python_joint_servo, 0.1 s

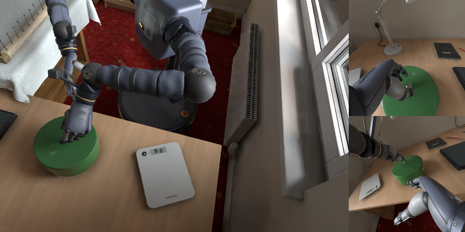R joints 101 22 -107 104 -86 17 -103, 452 157 112, -45 69 -56, 87 47 -12, 96, tips 15 -12 123, 21 106 124, 4 106 125, -13 107 122, -28 104 102. L joints -50 126 50 113 59 -73 140, 599 320 134, 49 -21 -85, -39 -92 0, 22, tips 15 -21 125, 15 -73 126, 6 -44 74, -10 -40 66, -21 -39 60. Torso joints 421. Camera 569 758 842, -38 -39 -84, -83 53 14
right.servo_j([1.767, 0.377, -1.861, 1.816, -1.499, 0.295, -1.792])
right.gripper.move(0.096)
right.move_thumb(0.015, -0.012, 0.123)
right.move_index(0.021, 0.106, 0.124)
right.move_middle(0.004, 0.106, 0.125)
right.move_ring(-0.013, 0.107, 0.122)
right.move_little(-0.028, 0.104, 0.102)
left.servo_j([-0.881, 2.196, 0.865, 1.972, 1.028, -1.279, 2.448])
left.gripper.move(0.022)
left.move_thumb(0.015, -0.021, 0.125)
left.move_index(0.015, -0.073, 0.126)
left.move_middle(0.006, -0.044, 0.074)
left.move_ring(-0.010, -0.040, 0.066)
left.move_little(-0.021, -0.039, 0.060)
torso.move(0.421)

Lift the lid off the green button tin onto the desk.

left.servo_j([-0.891, 2.197, 0.860, 1.974, 1.017, -1.274, 2.458])
left.move_little(-0.021, -0.039, 0.059)
